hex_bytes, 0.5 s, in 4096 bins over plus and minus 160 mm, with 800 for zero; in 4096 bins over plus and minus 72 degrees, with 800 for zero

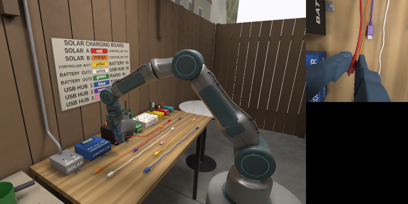R -163 429 809, 12 99 10, 69 -1 -73, 11. Base. Camera 513, 0 27 96, 100 0 0

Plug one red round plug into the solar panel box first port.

7737DC77495D9526BDFFF800800800
